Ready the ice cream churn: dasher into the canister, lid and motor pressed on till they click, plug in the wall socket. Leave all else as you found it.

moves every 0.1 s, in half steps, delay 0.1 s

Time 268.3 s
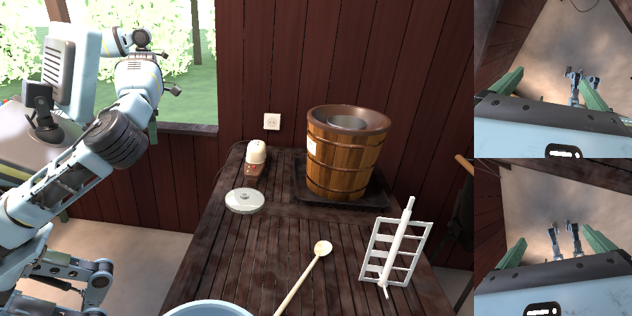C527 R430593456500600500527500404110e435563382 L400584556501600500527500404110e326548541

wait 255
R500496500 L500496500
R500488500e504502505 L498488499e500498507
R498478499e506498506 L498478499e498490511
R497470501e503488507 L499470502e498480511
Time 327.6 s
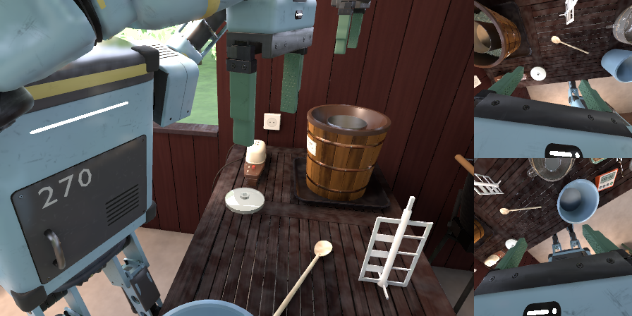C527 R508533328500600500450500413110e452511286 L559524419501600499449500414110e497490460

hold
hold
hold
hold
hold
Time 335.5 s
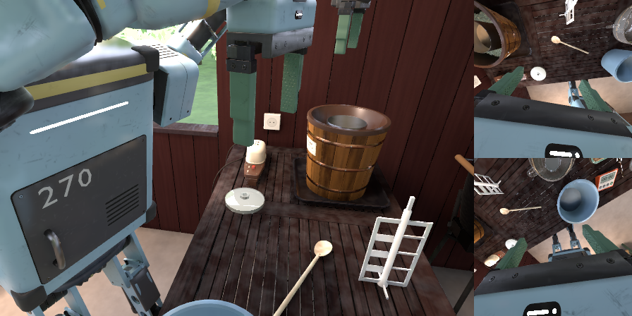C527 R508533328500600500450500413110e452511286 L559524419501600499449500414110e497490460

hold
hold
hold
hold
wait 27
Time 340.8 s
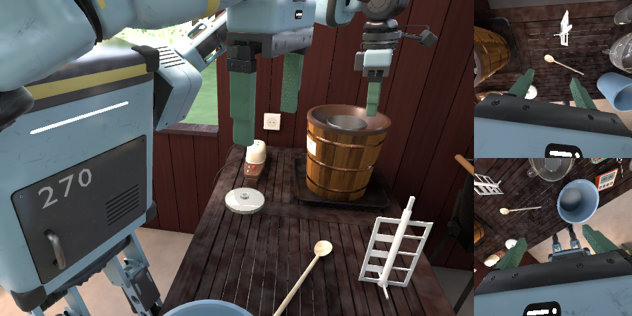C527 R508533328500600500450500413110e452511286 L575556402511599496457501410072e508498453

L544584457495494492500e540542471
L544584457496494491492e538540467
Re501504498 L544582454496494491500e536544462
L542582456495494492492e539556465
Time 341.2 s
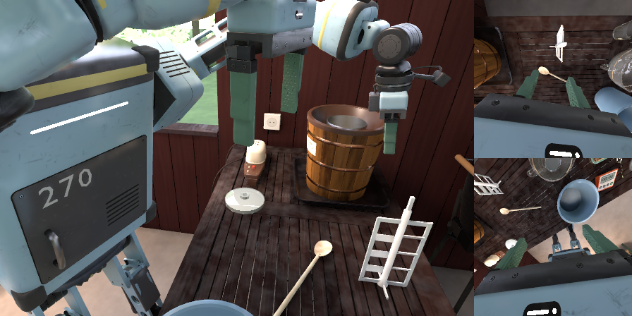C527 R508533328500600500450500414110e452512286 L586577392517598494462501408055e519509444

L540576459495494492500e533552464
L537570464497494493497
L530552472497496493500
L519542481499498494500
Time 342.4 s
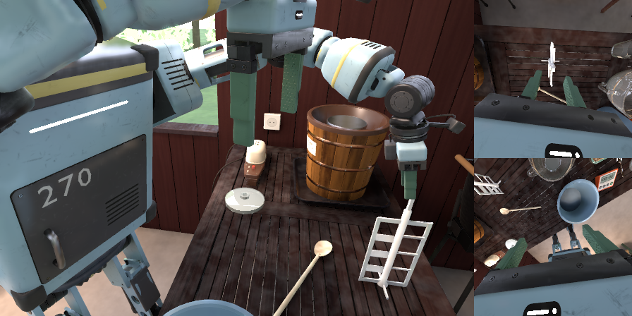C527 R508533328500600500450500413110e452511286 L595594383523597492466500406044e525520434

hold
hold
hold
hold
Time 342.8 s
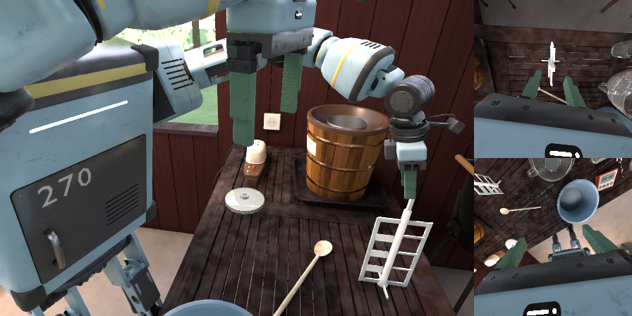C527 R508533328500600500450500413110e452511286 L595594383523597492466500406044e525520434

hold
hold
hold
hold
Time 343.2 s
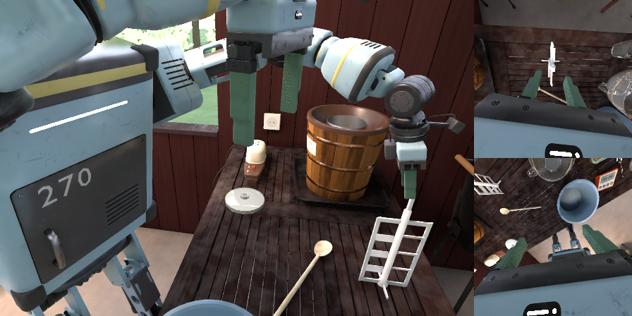C527 R508533328500600500450500413110e452511286 L595594383523597492466500406044e525520434

hold
hold
hold
hold
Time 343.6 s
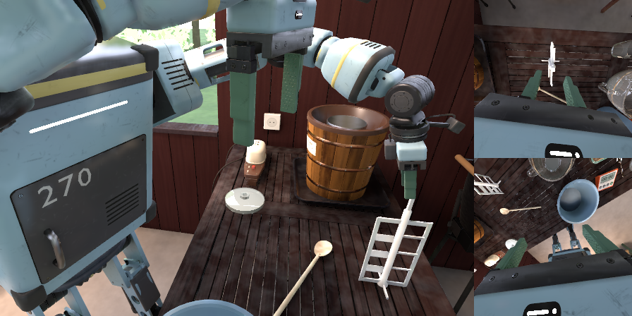C527 R508533328500600500450500413110e452511286 L595594383523597492466500406044e525520434

hold
hold
hold
hold
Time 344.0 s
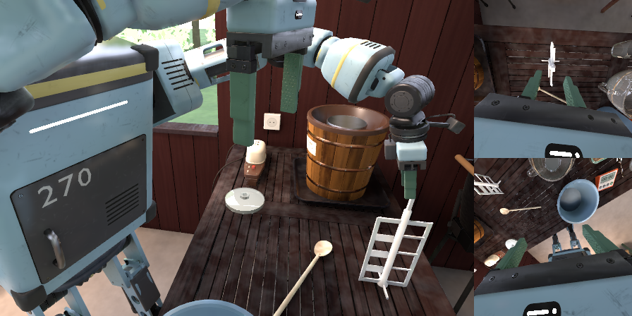C527 R508533328500600500450500413110e452511286 L595594383523597492466500406044e525520434

hold
hold
hold
hold
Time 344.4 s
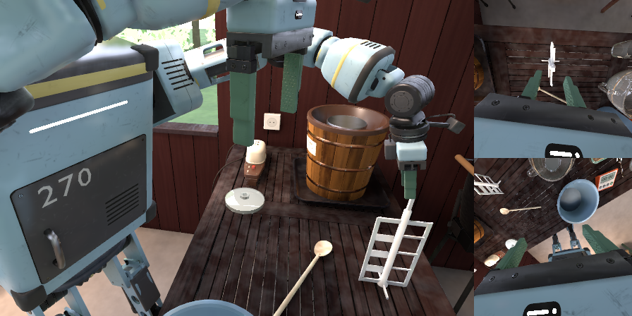C527 R508533328500600500450500413110e452511286 L595594383523597492466500406044e525520434

hold
hold
hold
hold
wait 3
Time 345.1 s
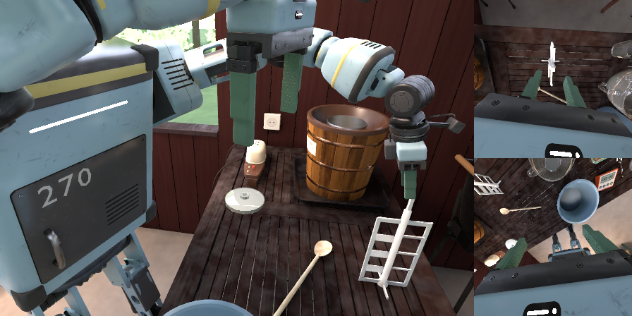C527 R508533328500600500450500413110e452511286 L595594383523597492466500406044e525520434

hold
hold
hold
hold
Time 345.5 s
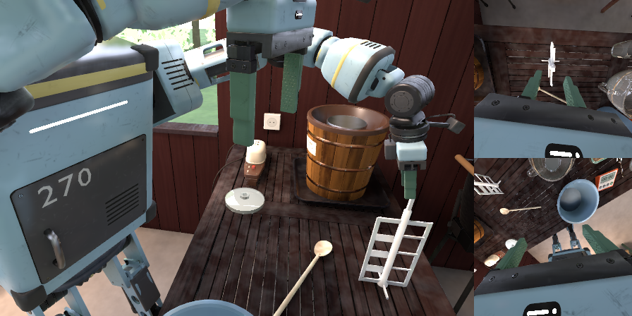C527 R508533328500600500450500413110e452511286 L595594383523597492466500406044e525520434

hold
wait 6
L503504499500500500496
L509518496
L517534496500500500497
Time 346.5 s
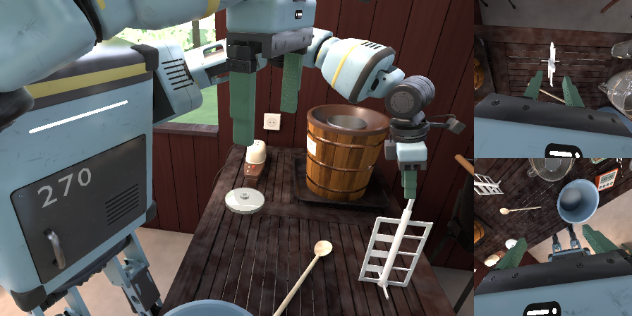C527 R508533328500600500450500413110e452511286 L595595383523597492466500406040e525520434

L518544497
L517546496
L509544496
L506542499
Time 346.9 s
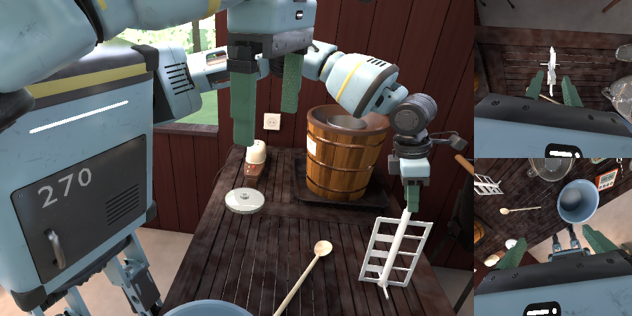C527 R508533328500600500450500413110e452511286 L599606382523597492466500406037e527528429

L503538499
L500534500
L500520500
hold
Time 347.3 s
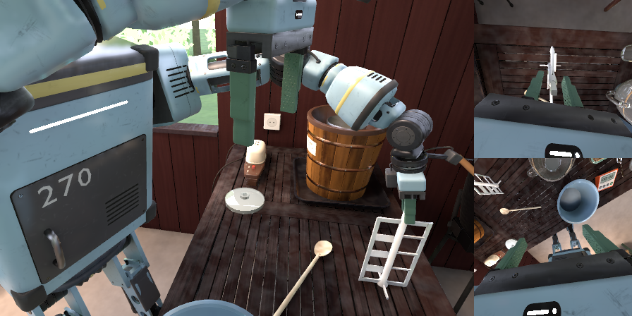C527 R508533328500600500450500413110e452511286 L599612382523597492466500406037e528531428

hold
L500500500500500500463
hold
hold
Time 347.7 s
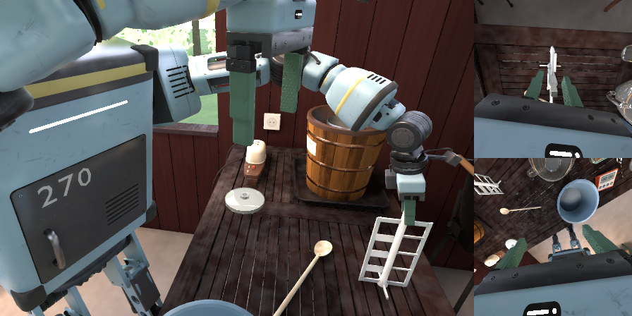C527 R508533328500600500450500413110e452511286 L599612382523597492466500406037e528532428

hold
hold
hold
hold
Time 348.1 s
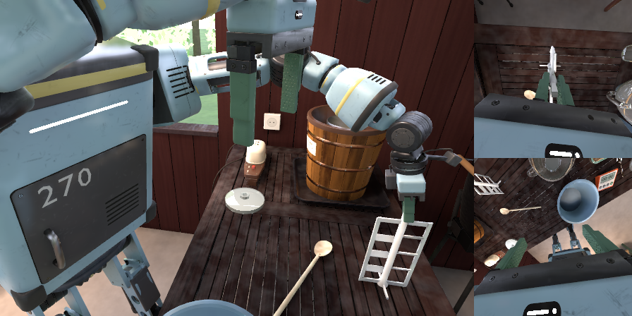C527 R508533328500600500450500413110e452511286 L599612382523597492466500406015e528532428

hold
hold
hold
hold
L500478500
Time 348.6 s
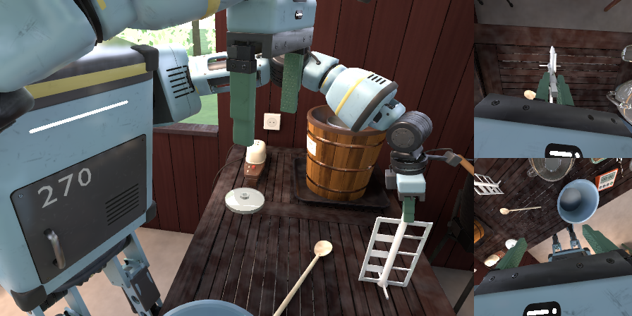C527 R508533328500600500450500413110e452511286 L599612382523597492466500406015e528532428

L499456502
L498430503
L493418507
L489408514500502500500
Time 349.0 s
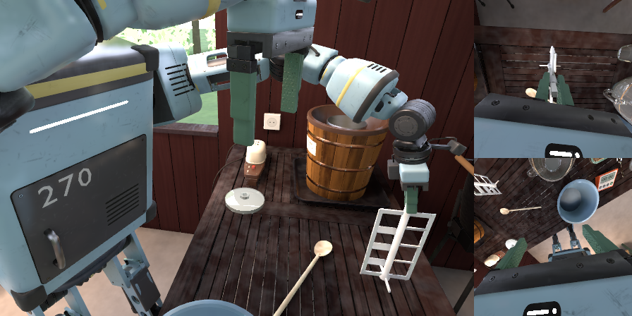C527 R508533328500600500450500413110e452511286 L599601382523597492466500406015e526525431

L483406520500504500500
L480408528498504499500
L477408533498504499500
L473410535499504497500
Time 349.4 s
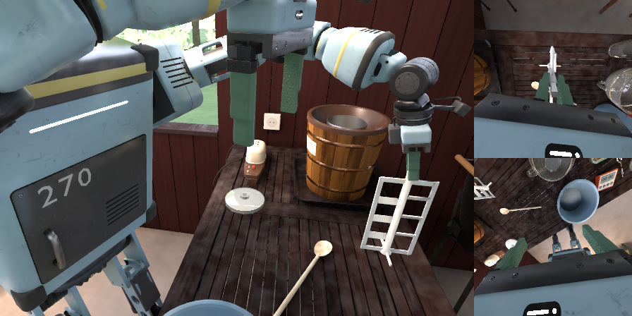C527 R508533328500600500450500413110e452511286 L596584386524597491464500407015e523517437

L474410533499506497500
L474410533498506499500
L474410533498506499500
L473410535
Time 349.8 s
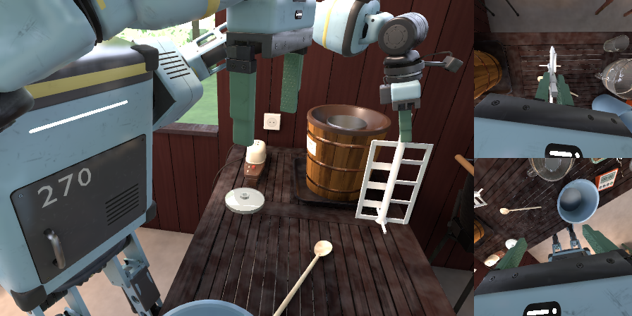C527 R508533328500600501450500413110e452511286 L590562394525596489459500409015e515507450

L475410536501504498500
L476410534499506497500
L474412533499506497500
L475418532498504499500
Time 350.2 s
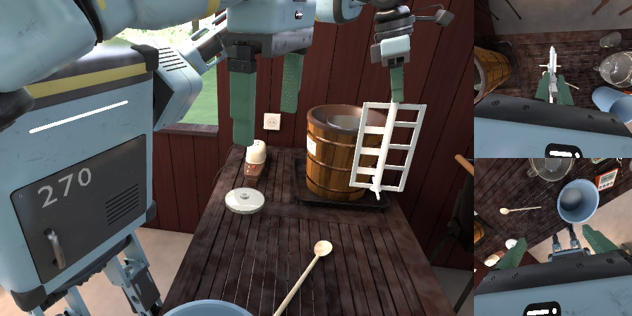C527 R508533328500600500450500413110e452511286 L585544401526596488456500410015e511502455

L478428526500504500500
L484444521501504498500
L489460514
L495480508
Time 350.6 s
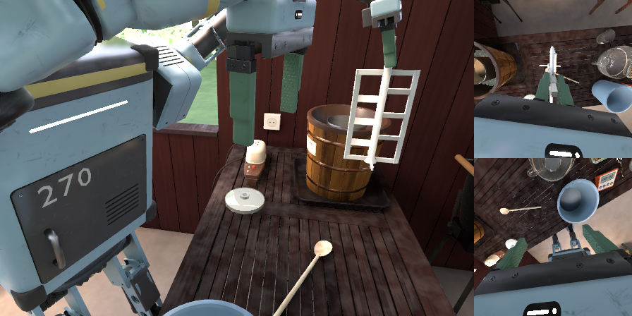C527 R508533328500600500450500413110e452511286 L580529407526596487453501411015e506498458

hold
hold
hold
hold
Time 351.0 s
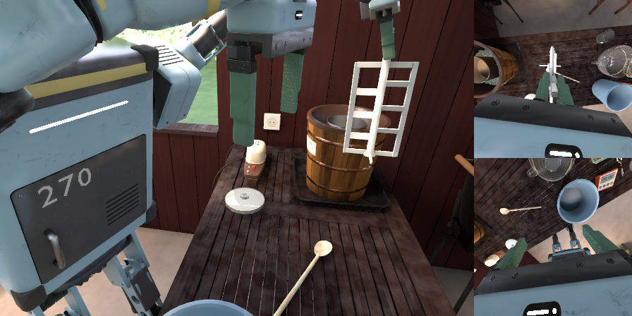C527 R508533328500600500450500413110e452511286 L579526408526596487453501412015e505498458

hold
L500498500
hold
hold
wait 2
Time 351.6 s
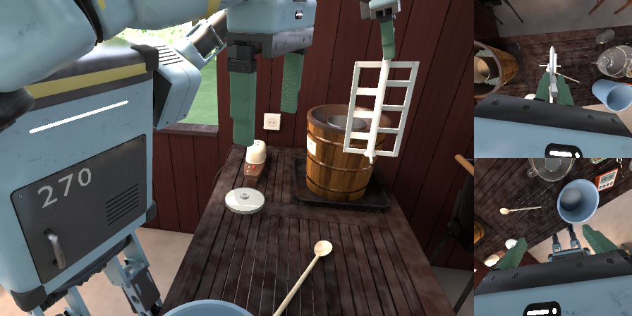C527 R508533328500600500450500413110e452511286 L579526408526596487453501412015e505498458

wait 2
B500501500
B499504501
B497509503
B496513504
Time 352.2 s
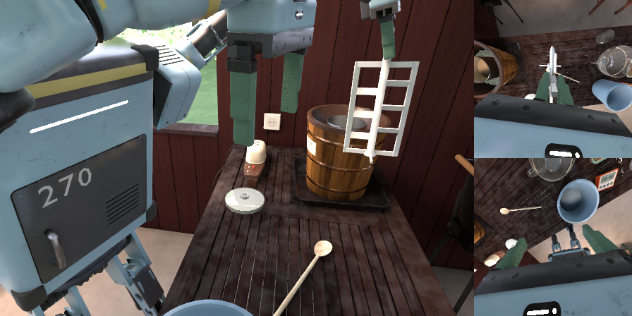C527 R508533329500600501450500413110e452511287 L579526409527596487453501412015e505498459

B495518505
B493522506
B492526507
B491529508
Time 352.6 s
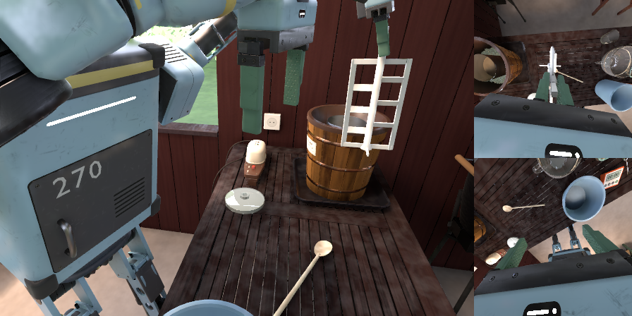C527 R511533339500600501451500413110e456511298 L581526421527596488455501411015e506498471

B491531509
B490533510
B489535510
B489537510
